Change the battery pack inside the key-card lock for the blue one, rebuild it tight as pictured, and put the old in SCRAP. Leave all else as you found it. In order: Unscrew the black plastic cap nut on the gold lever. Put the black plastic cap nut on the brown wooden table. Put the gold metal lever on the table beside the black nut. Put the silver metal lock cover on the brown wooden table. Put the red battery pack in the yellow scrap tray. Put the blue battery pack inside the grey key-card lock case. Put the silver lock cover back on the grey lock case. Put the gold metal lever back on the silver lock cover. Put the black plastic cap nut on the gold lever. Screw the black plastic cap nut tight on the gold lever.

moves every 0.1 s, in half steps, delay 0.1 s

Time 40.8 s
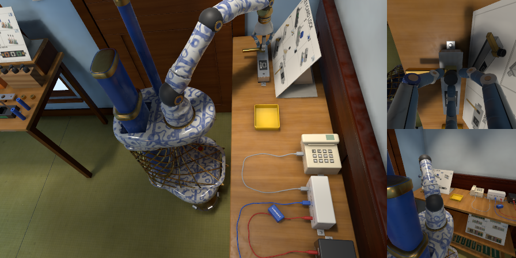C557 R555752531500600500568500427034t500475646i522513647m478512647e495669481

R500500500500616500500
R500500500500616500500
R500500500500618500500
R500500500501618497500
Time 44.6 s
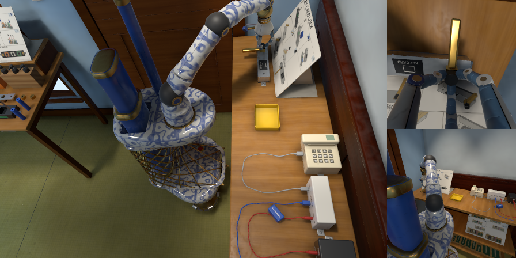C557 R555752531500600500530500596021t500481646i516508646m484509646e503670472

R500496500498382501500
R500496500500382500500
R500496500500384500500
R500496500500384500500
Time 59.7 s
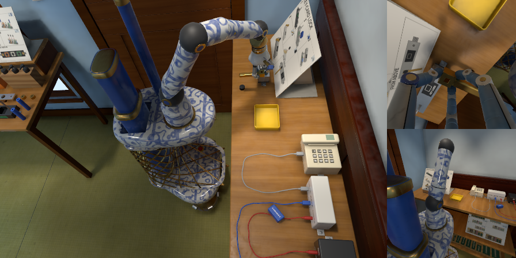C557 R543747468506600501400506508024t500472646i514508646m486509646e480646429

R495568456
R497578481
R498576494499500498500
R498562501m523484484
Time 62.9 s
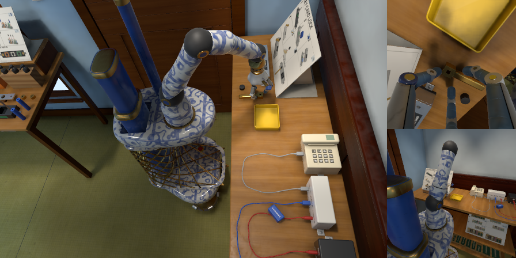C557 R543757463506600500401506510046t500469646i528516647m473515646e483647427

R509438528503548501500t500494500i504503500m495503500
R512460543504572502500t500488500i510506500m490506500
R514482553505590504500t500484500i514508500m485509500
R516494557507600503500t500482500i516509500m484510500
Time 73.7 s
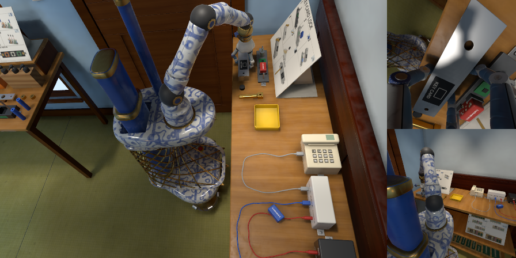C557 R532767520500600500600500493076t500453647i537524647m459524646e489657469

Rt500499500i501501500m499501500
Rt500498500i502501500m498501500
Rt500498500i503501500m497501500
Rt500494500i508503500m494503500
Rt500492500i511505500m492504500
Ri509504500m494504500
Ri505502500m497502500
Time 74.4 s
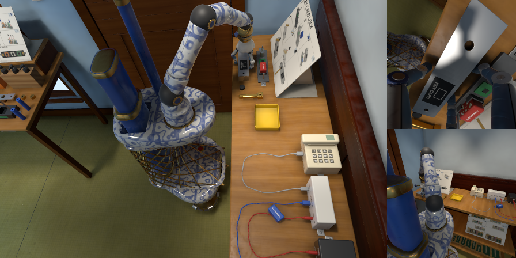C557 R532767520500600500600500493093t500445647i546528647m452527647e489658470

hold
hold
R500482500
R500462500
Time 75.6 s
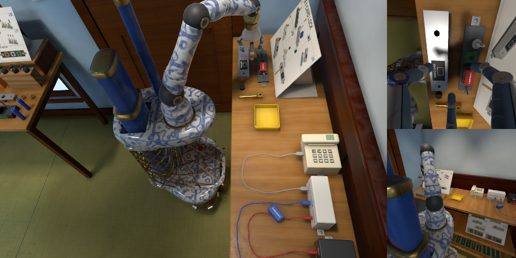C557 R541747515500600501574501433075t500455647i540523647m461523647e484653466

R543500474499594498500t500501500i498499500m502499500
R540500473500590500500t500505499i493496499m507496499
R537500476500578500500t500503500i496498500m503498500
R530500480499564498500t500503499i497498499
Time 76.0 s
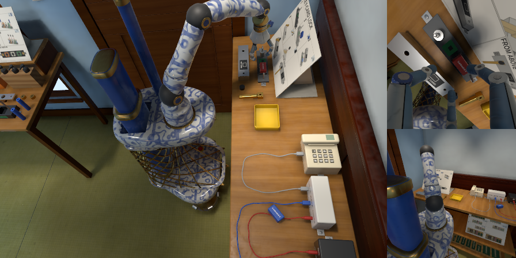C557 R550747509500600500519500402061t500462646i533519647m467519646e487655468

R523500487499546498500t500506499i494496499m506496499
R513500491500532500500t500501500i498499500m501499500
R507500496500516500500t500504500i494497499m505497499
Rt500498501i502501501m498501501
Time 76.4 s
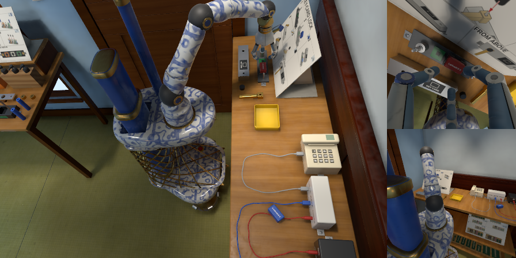C557 R553747507500600500493500400051t500466646i529517646m471517646e488656469

R500498500
hold
hold
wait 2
R500516500
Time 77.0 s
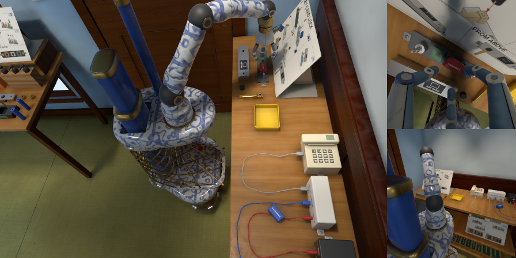C557 R553747507500600500493500400056t500463647i532518647m469518647e488656469

R500536500500502500500
R503552501
R503558501
R500554500
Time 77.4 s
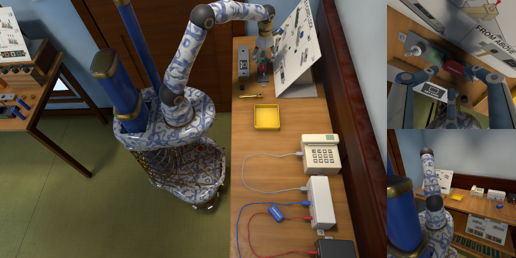C557 R554757508500600500492500400057t500463647i532518647m469518647e490659471

R500542500
R500530500
R499522498
R500512500
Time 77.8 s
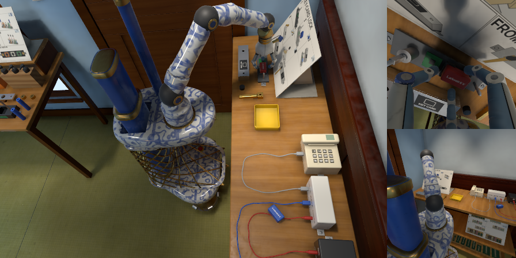C557 R553764508500600500492500400057t500463647i532518647m469518647e492661472

hold
hold
hold
Rt500505500i495497500m505497500
hold
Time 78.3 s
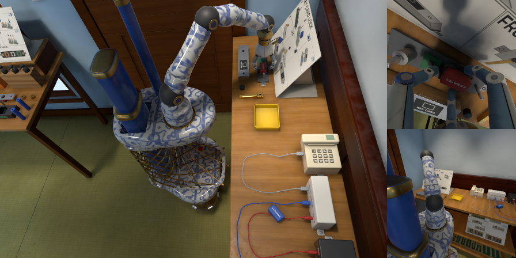C557 R554765508500600500492500400055t500464647i531518647m469518647e493662473

Rt500505500i495497500
Rt500505500i495497500m505497500
Rt500505500i495497500m505497500
Rt500505500i495497500m505497500
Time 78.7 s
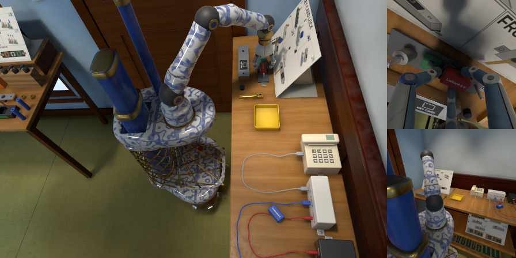C557 R554765508500600500492500400041t500471647i525514647m476514647e493662473

Rt500505500i495497500m505497500
Rt500505500i497499500m501500500
Rt500502499i496498498m503498498
Rt500505497i491495496m509495496
Rt500509496i487492494m514492494
Rt500507497i489494495m512494495
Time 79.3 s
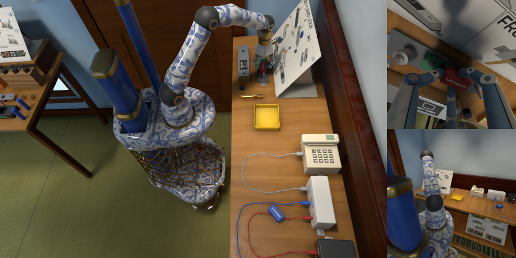C557 R554765508500600500492500400034t500475646i522512647m478512646e493662473

Rm511495496
hold
hold
R499480498
R499458498
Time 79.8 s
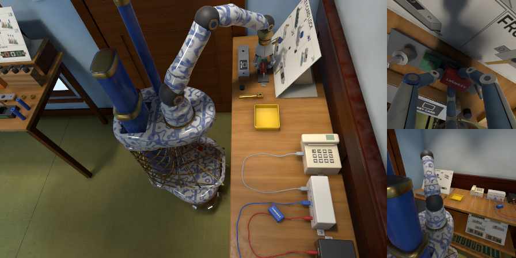C557 R554764508500600500492500400033t500475646i521512646m478512647e492661472

R498438494
R500430486
R497434463t500508497i487494495m513494495
R495446441t500509497i486494494m514493494
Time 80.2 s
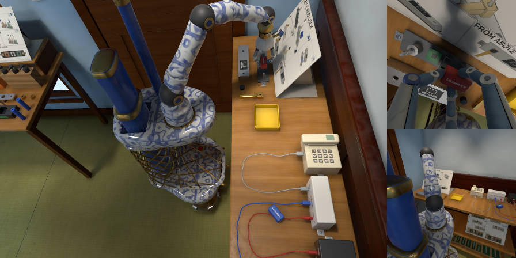C557 R553750504500600500493500400033t500475646i521512646m478512646e488656468

R492468416500502500500t500510496i485493493m515493493
R492486402
R491496393
R490498391t500509497
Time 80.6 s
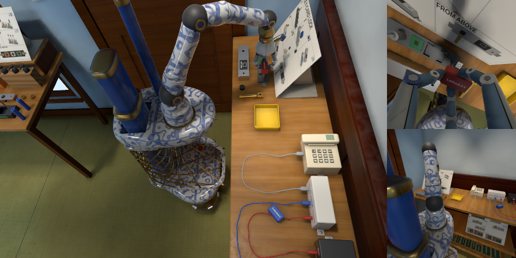C557 R551746482501600501492501400033t500476646i521512646m478512646e482649458

R490500391
R490500391
R490498391
R490498391
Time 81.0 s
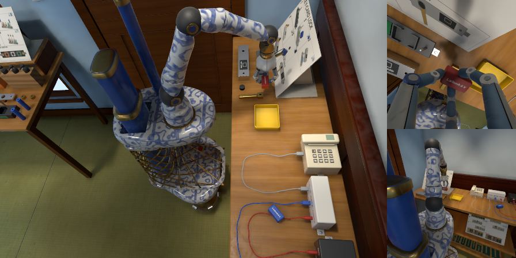C557 R550746461501600501492501400033t500476646i521512646m478512646e478646449

R491498393
R491500393498502501500
R491504400
R492512412
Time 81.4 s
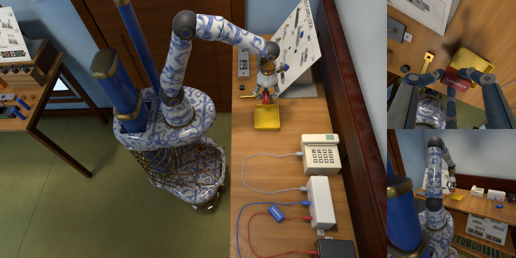C557 R548747437500600501491501400033t500476646i521512646m478512646e477644443

R494526437
R496538462
R498538482
R498532494
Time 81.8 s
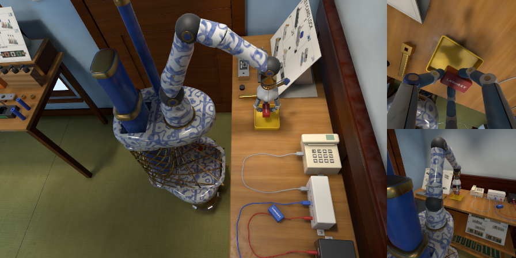C557 R547754429500600500491500400033t500476646i521512646m478512646e480646441

R500518500
hold
hold
R500498500i485494494
hold
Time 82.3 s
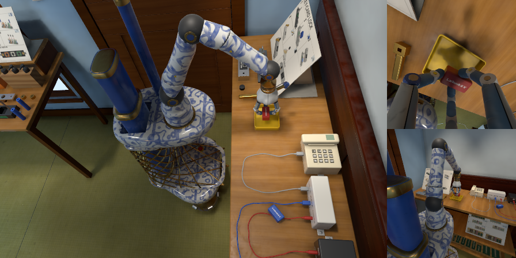C557 R547756430500600500491500400033t500476646i521512646m478512646e481646441

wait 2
R508516502500502500500
R516534502498504501500
R514544500
R504540499
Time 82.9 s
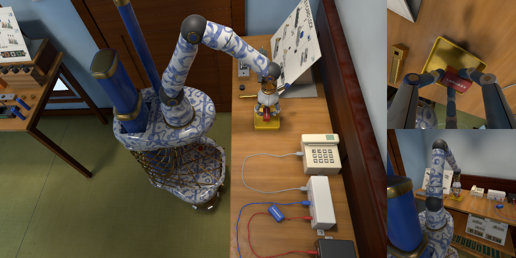C557 R549762430499600499489499401033t500476646i521512646m478512646e487649442

R500532500
R498522501
Rm516494494
hold
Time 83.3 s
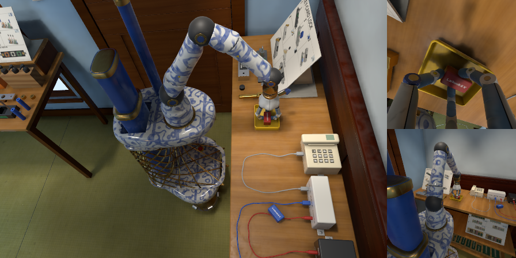C557 R549767430500600499489499401033t500476646i521512646m479512646e489650442

R500502500
hold
Rt500507497i488495495m512495495
Rt500502499i496498499m504498499
Rt500499500i501500500m499500500
Rt500499500i501501500m499501500
Rt500498500i501501500m499501500
Rt500497500i502502500m498502500
Rt500494500i505504500m495503500
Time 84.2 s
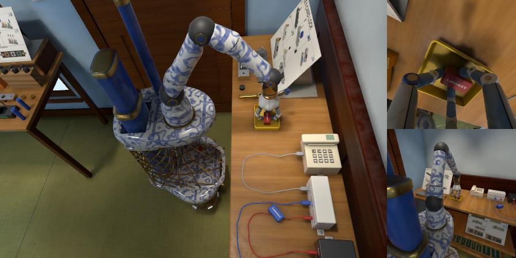C557 R549767430500600499489499401038t500473646i524513647m476513647e489651442

R500500500i506504500m495503500
Rt500496501i504503500
Ri502501500
hold
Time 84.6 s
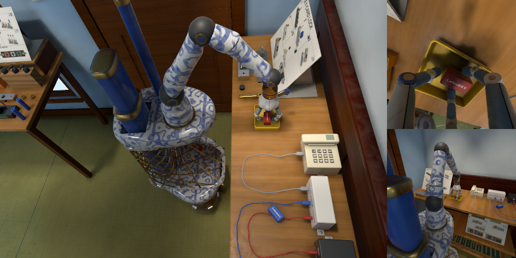C557 R549767430500600499489499401050t500467647i529517647m471516647e490651442

Rt500499500
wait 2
R500480500
R499460498
R499446491500498500500
R499444477500496500500t500498500i502501500m498502500
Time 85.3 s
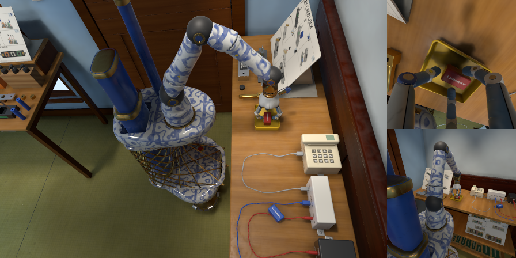C557 R549760429500600499490499401050t500467647i529516647m471516647e485648442

R496460450501492502500t500497500i503502500m497502500
R493482425501486502500t500497500
R495496405500482500500
R492500395500482500500
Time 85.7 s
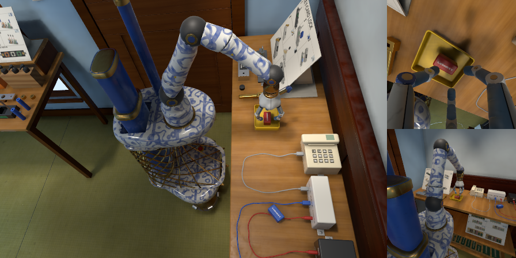C557 R548755418500600500497500400056t500464647i531518647m469518647e484647436

R492500390500482500500
R493500389498480501500
R492500390498480501500
R492500390500480500500
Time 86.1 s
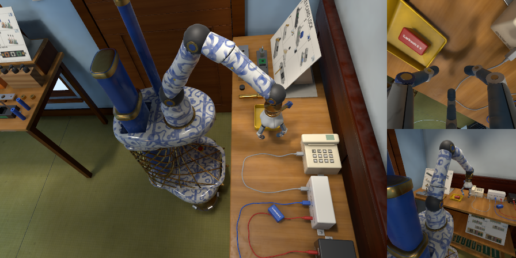C557 R547755394499600500511500401057t500464647i532518647m468518647e487650427

R492500390499480498500
R492500390497480499500
R492500390497482499500
R492500390500482500500
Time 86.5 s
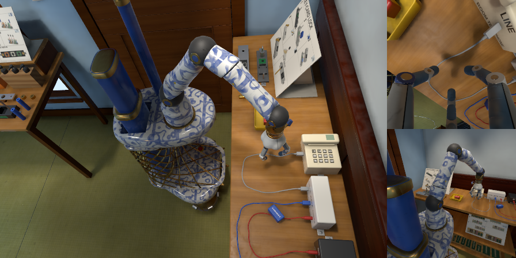C557 R545755371500600500526500403057t500464647i532518647m468518647e491655416

R492500390499480498500
R490500391497480499500
R491500393497480499500
R493500392500482500500
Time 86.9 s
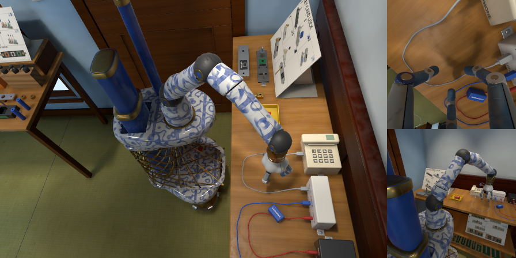C557 R543755345500600500541500409057t500464647i532518647m468518647e494663402

R492500395500482500500
R492500402499482498500
R494504422499486498500
R496510440497490499500
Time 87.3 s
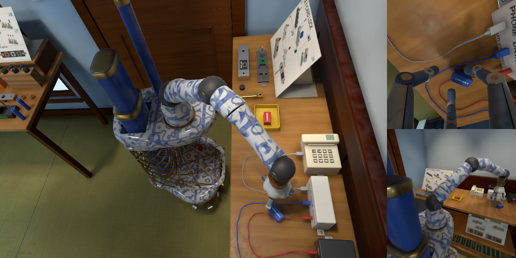C557 R542754326500600501551501414057t500464647i532518647m468518647e495675388

R498520465497494499500
R500524486
R501516497
hold
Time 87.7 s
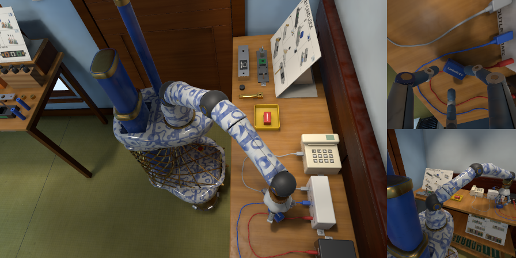C557 R542759320500600500555500416057t500464647i532518647m468518647e496680385

hold
hold
hold
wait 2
R501512504
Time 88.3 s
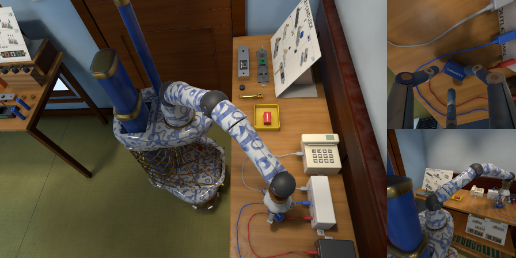C557 R542759320500600500554500416057t500464647i532518647m468518647e496680385

R502526506
R503532505
R501530502
R500524500
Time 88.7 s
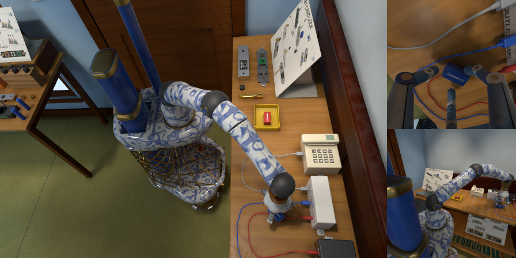C557 R542765321500600500554500416057t500464647i532518647m468518647e497681385

R500518500
hold
R500502500
hold
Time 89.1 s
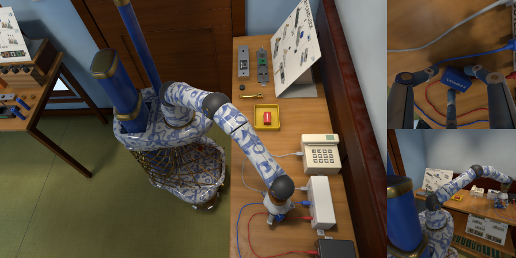C557 R542767321500600500554500416057t500464647i532518647m468518647e497682385

hold
R500500500t500505500i495497500m505497500
hold
Rt500505500
Rt500505500i495497500m505497500
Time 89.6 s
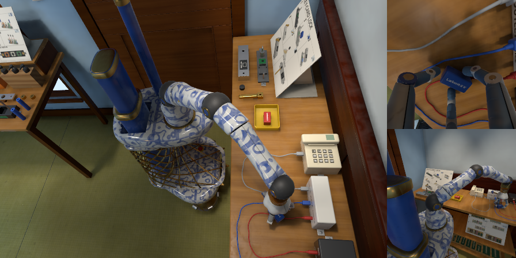C557 R542767321500600500554500416047t500468647i527516647m473516647e497682385

Rt500505500i495497500m505497500
Rt500505500i495497500m505497500
Rt500505500i495497500m505497500
Rt500505500i495497500m502499500
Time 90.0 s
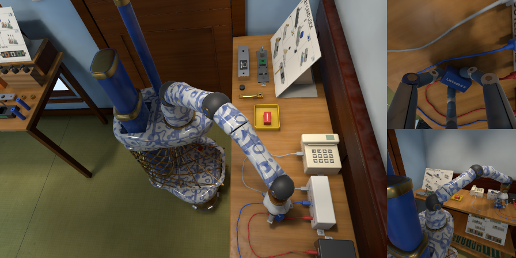C557 R542767321500600500554500416035t500475647i522512647m478513647e497682385

Rt500501499i498499499m502499499
Rt500505498i493496497m508496497
Rt500509496i488493494m513493494
Rt500511496i485492493m516491493
Rm515492493
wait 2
R500478500
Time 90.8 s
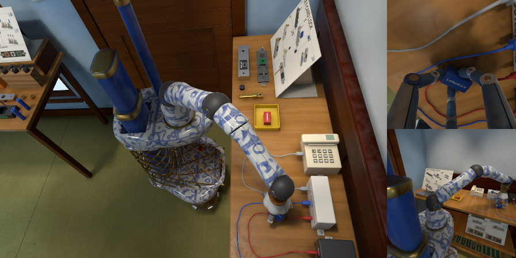C557 R542767321500600500554500416033t500476646i522512646m479512646e497682385

R500454500
R499434503
R499424510
R501426531500504500500
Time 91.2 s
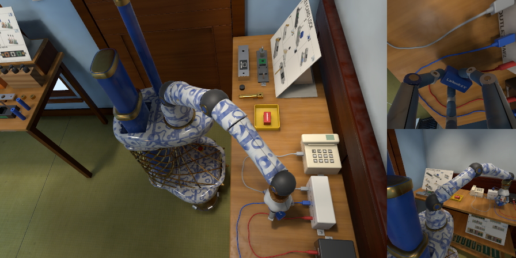C557 R542753322500600500554499416033t500476646i522512646m479512646e495677387

R504436553500506500500
R505460580500508500500
R507482601501510502500
R508494613501510502500
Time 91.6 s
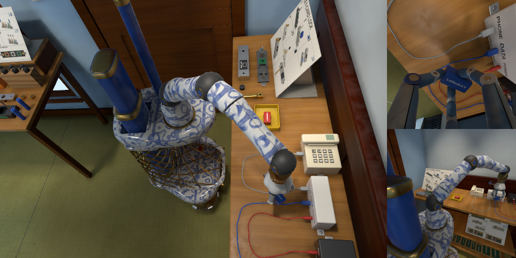C557 R543746337500600499549499413033t500476646i522512646m479512646e493664399

R507498615503510501500
R507498615503512501500
R508498613500512500500
R508498613500512500500
